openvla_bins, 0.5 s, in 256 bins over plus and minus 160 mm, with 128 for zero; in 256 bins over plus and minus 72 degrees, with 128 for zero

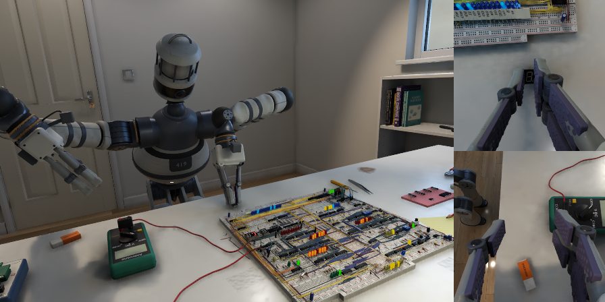R -315 63 655, 60 68 42, 41 19 -89, 60. L 20 128 790, 14 97 -21, -95 6 -32, 11. Camera 339, -6 -97 -24

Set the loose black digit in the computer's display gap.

128 128 128 128 128 128 127 134 104 88 128 127 127 0
